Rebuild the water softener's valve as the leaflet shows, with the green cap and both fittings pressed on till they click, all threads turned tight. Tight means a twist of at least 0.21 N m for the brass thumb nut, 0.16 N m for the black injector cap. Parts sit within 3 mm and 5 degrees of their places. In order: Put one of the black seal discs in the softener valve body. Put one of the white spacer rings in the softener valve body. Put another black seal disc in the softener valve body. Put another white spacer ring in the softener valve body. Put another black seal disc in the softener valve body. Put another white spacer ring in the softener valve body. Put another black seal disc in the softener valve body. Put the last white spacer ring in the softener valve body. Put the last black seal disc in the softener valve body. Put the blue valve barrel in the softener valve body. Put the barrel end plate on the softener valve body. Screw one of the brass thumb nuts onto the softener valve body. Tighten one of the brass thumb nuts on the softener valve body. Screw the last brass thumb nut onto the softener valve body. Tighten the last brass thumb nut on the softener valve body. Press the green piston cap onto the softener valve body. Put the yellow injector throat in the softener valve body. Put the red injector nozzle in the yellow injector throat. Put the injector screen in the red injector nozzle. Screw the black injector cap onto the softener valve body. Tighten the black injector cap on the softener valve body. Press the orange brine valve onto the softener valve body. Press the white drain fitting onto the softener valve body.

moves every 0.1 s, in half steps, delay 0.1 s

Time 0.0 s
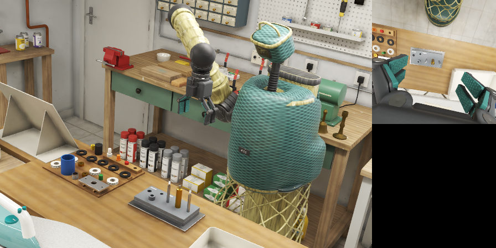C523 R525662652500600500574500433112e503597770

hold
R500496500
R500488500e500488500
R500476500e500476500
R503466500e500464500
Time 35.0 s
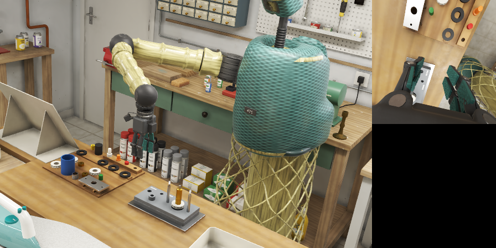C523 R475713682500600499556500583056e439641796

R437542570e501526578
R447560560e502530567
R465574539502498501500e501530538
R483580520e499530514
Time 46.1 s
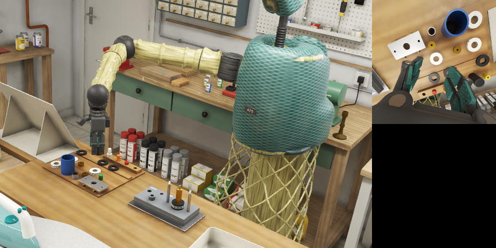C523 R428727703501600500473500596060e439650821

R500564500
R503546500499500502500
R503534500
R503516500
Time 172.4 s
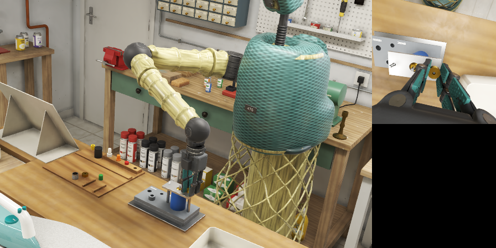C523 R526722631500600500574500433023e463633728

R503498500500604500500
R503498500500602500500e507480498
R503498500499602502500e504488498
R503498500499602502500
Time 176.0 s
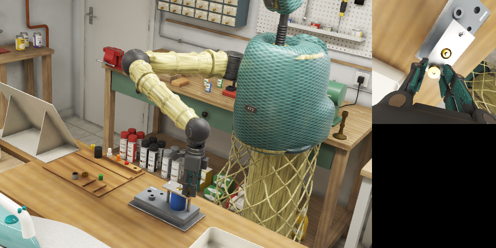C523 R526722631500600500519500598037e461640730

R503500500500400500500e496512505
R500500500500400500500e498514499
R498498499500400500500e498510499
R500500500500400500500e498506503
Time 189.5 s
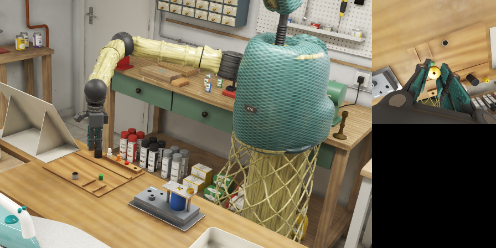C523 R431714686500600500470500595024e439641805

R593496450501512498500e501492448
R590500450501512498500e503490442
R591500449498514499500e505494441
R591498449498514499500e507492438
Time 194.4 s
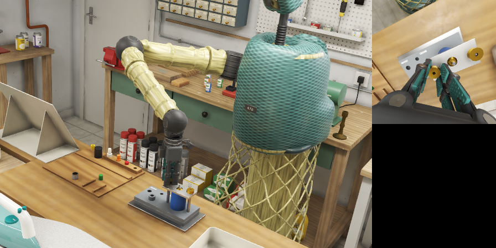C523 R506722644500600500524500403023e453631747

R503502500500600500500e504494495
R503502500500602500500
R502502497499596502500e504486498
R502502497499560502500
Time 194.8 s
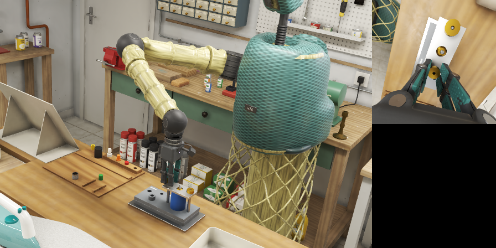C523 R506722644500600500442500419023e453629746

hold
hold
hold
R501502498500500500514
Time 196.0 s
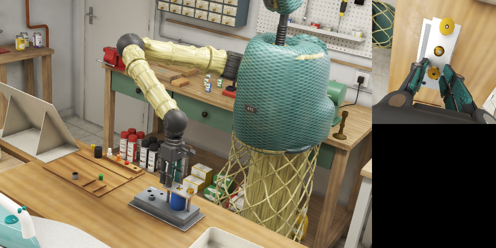C523 R507722644500600500447500415037e453629746

R500500500500400500500e496518502
R500500500500400500500e496516502
R500500500500398500500e497514500
R502500501502398501500e497512500
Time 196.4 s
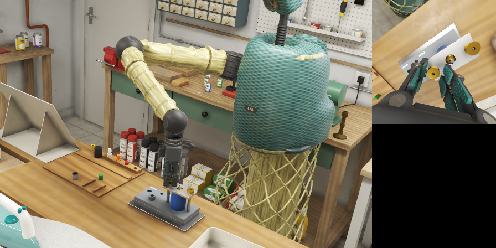C523 R507722644500600500520500402037e452632747

R500500500500400500500e498514499
R501500498500400500500e497514500
R500500500500400500500
R502500501500398500500e498506503
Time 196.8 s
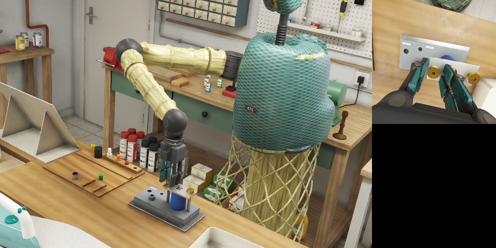C523 R507722644500600500582500443037e452634747

R500500500500398500500e496512505
R500500500500398500500e498516499
R501498498500400500500e498512499
R503500500500400500500e500510497
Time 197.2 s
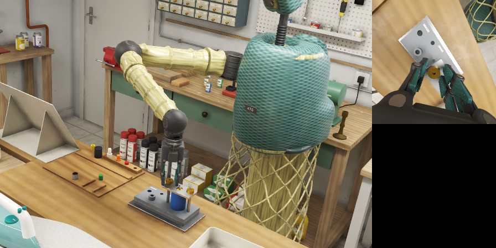C523 R506722644500600500600500507037e451637748

R502502501500398500500e498508503
R500500500500400500500e499508502
R500500500500400500500e499506502
R501498498500398500500e499506502
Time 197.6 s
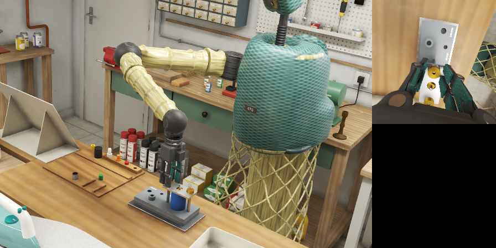C523 R507722644500600500560500580037e451639748

R503498500500400500500e498506503
R502500501500400500500e498508503
R500500500500398500500e498508503
R500500500500400500500e500510497
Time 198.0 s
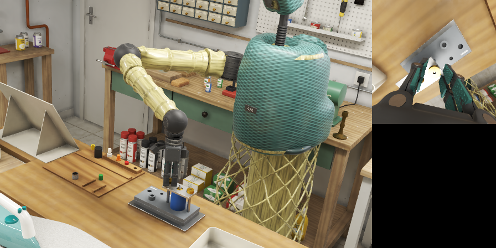C523 R507722644500600500487500599037e451640748

R501500498500400500500e500508497
R501500498500400500500e499504502
R500500500500400500500e500506500
R500498500500398500500e499506502
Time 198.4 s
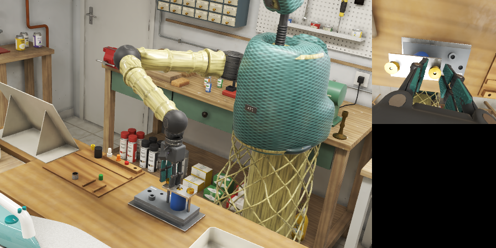C523 R507722644500600500429500570037e450642748

R502500501500398500500e498506503
R502502501500400500500e499506502
R500500500500398500500e499506502
R500500500500422500500
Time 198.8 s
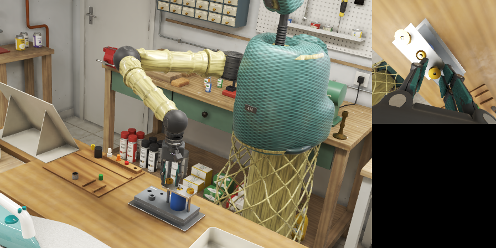C523 R507722644500600500400500491037e450643748

R500498500500464500500
hold
hold
R500500500500500500477
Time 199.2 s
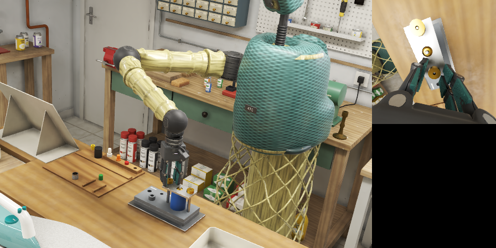C523 R507722644500600500406500466037e450643748

hold
hold
hold
hold
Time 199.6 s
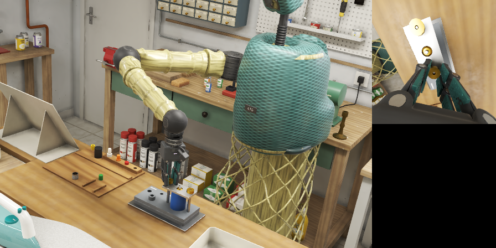C523 R506722644500600500406500465023e450643749

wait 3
R503500500500544500500e499502502
R503500500500588500500e500498500
R503500500500602500500e500498500
R503500500500604500500
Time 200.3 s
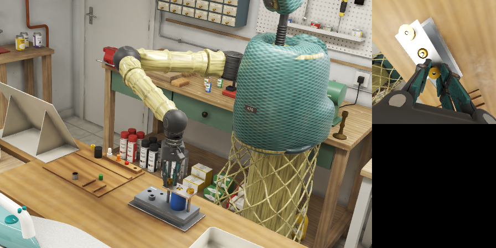C523 R506722644500600500401500487023e450643748

R503500500500604500500e501494498
R503500500500602500500e500498500
R503500500500602500500e500498500
R503500500500604500500e501496498
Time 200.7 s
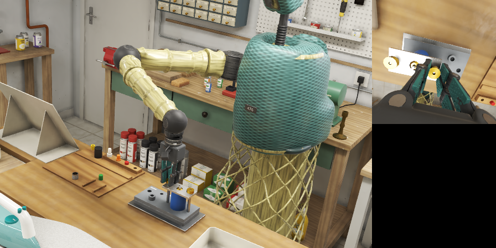C523 R506722644500600500427500568023e450642748

R503500500500604500500e502494497
R503500500499602502500e502494497
R503500500499602502500
R503500500500604500500e502492497
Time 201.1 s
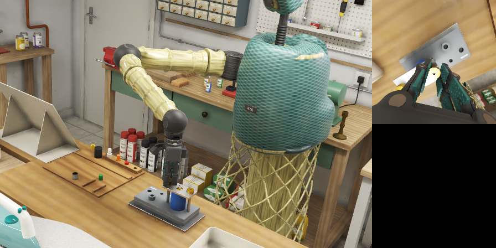C523 R506722644500600500495500600023e450640748

R503500500500604500500e501496498
R503500500500602500500e502494497
R503500500500600500500e502494497
R503500500499602502500e502494497
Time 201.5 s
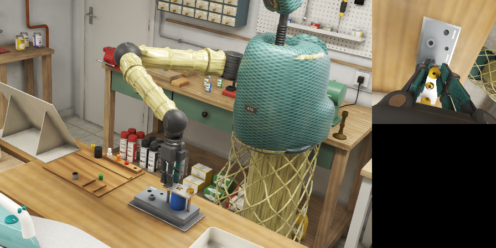C523 R506722644500600500567500574023e451638748

R503498500499602502500
R503498500500604500500e504490495
R503498500500602500500
R503498500499602502500e502494497
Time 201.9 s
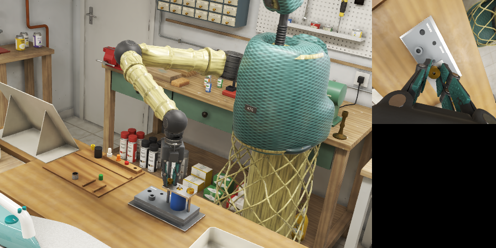C523 R506722644500600500600500505023e451636748

R503498500499602502500
R503498500500604500500e503488500
R503498500500604500500e503488500
R503498500500602500500e502492497
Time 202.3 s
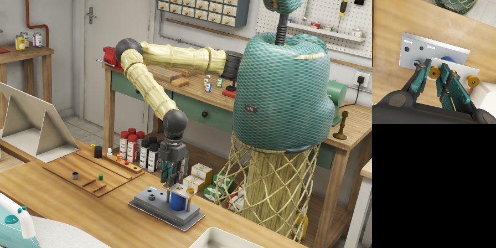C523 R506722644500600500575500433023e452634747

R503498500500602500500e502492497
R503498500500602500500
R503498500500602500500e504486498
R503498500499604502500e504486498
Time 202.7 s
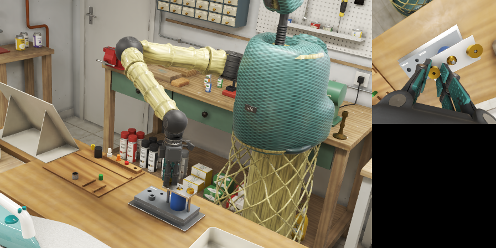C523 R506722644500600500507500400023e453631747

R503498500499604502500e504486498
R503498500500596500500
R503498500500560500500e502490501
hold
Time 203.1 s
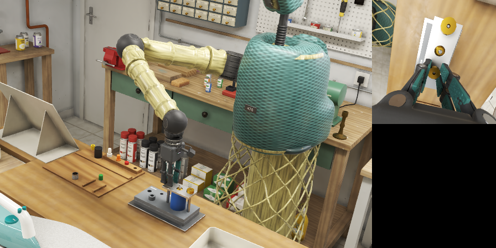C523 R506722644500600500436500423023e454628746

hold
hold
R503498500500500500514
hold
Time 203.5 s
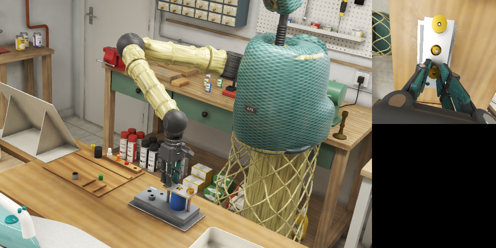C523 R506722644500600500429500429023e454628746

hold
hold
R500500500500494500500
R500502500500482500500
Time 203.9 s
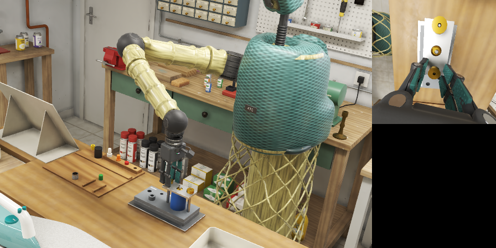C523 R507722644500600500429500430037e454628746

R500502500500458500500e497510500
R500500500500428500500e495514504
R500500500500406500500e495516504
R500500500500400500500
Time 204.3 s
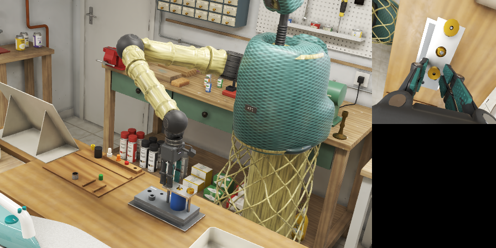C523 R507722644500600500455500411037e453630746

R501500498500400500500e497514500
R501498498500398500500e496516502
R500500500500398500500e497516500
R500500500500400500500e496508505
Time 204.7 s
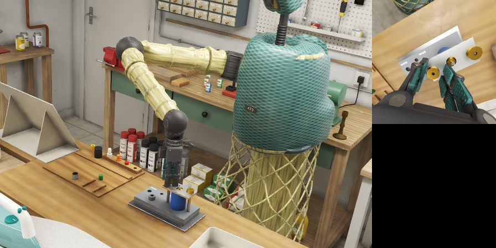C523 R507722644500600500520500402037e452633747

R502500501500400500500e497514500
R502500501500400500500
R500500500500400500500e498508503
R500500500500400500500e498512503
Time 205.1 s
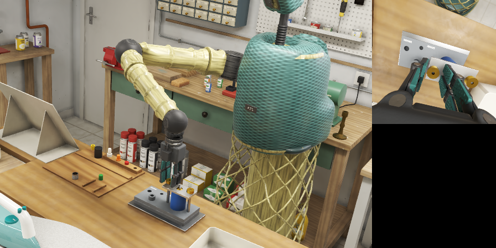C523 R507722644500600500587500452037e452635747

R500500500502400501500e498514499
R501498498500398500500
R501500498500400500500e498506503
R502500501500400500500e498510503
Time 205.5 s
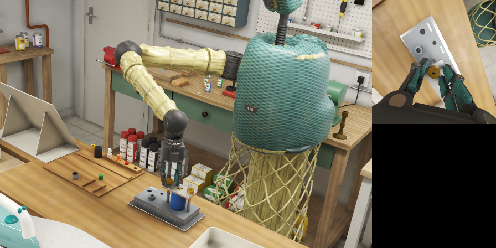C523 R507722644500600500597500526037e451637748

R502500501500398500500e498514499
R500500500500400500500e498512499
R500500500500400500500e499506502
R500500500500400500500e500506500
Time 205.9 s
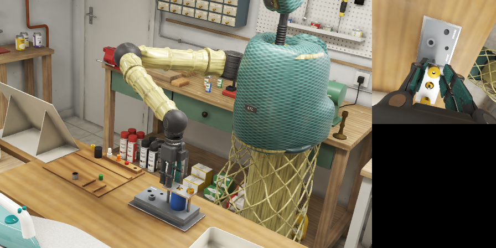C523 R507722644500600500560500580037e451639748

R501498498500400500500e499506502
R501498498500398500500e499506502
R502500501500398500500e498506503
R500500500500400500500e498506503
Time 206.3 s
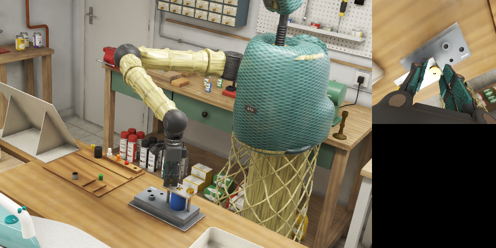C523 R507722644500600500478500598037e451641748

R500500500500400500500e499506502
R500502500500398500500e499508502
R500500500500398500500e498506503
R502498501500400500500e500510497
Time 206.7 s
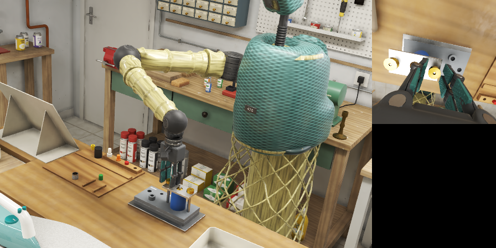C523 R507722644500600500417500555037e450642748

R503500500500400500500
R501500498500398500500e499506502
R500500500500422500500
R500500500500464500500
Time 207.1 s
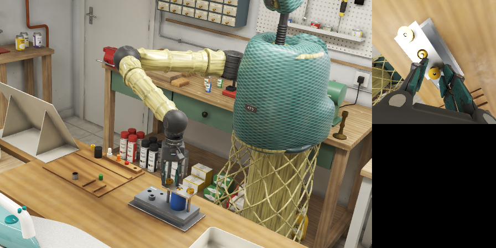C523 R507722644500600500402500482037e450643748

hold
hold
R500500500500500500477
hold
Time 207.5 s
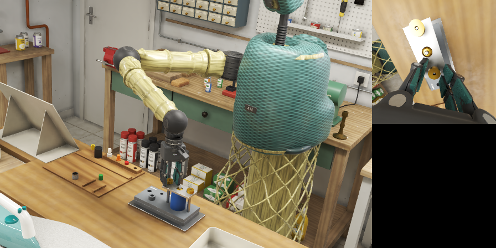C523 R507722644500600500406500466037e450643748

hold
hold
hold
hold
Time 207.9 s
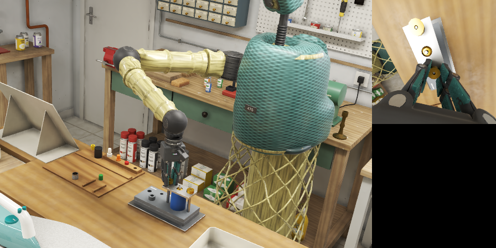C523 R506722644500600500406500466023e450643749

R503498500500542500500e500498500
R503498500500586500500e500498500
R503498500500602500500e501496498
R503498500500604500500e501494498
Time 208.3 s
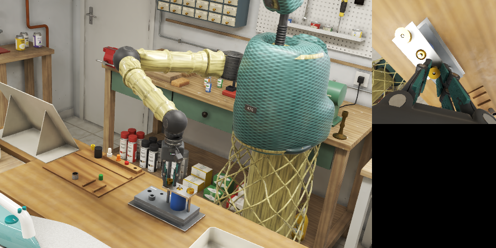C523 R506722644500600500400500506023e450643749

R503498500500604500500e501494498
R503498500500602500500e501494498
R503498500500604500500e502494497
R503498500500604500500e502492497
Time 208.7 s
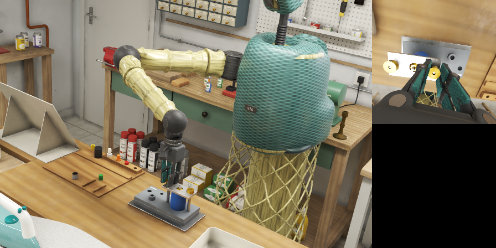C523 R506722644500600500433500574023e450642748

R503498500500604500500e502492497
R503498500500602500500e502492497
R503498500500604500500e504492495
R503498500500604500500e504492495
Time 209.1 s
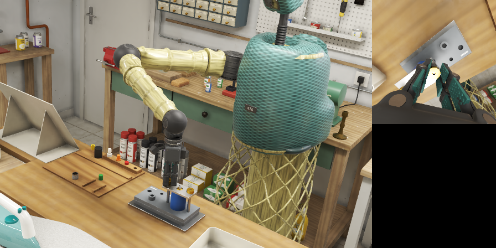C523 R506722644500600500505500600023e450641748

R503498500500602500500e502492497
R503498500500602500500e502492497
R504498498500604500500e504492495
R504498498500604500500e504492495
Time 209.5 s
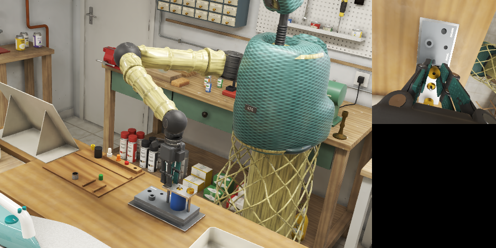C523 R506722644500600500574500568023e451639748

R503498500500602500500e504492495
R503498500500604500500e504490495
R503498500500604500500e505490494
R503498500500602500500e505490494
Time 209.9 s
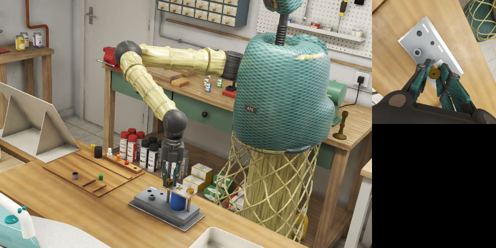C523 R506722644500600500600500495023e451637748

R503498500500602500500e505490494
R503498500500602500500e505490494
R503498500500604500500e505490494
R501498498500604500500
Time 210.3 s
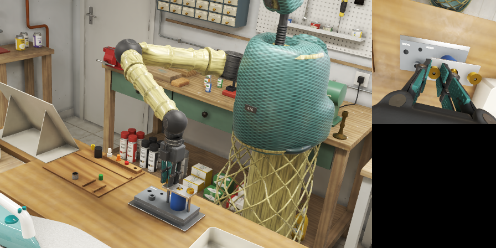C523 R506722644500600500568500427023e452635747

R501498498500602500500e504484498
R503498500500602500500e503488500
R503498500500602500500e503486500
R503498500500602500500e505490494
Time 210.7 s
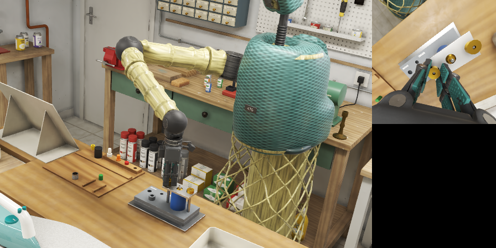C523 R506722644500600500497500400023e452632747

R503498500500602500500e504486498
R503498500500596500500e505486496
R503498500500560500500
R503498500500522500500
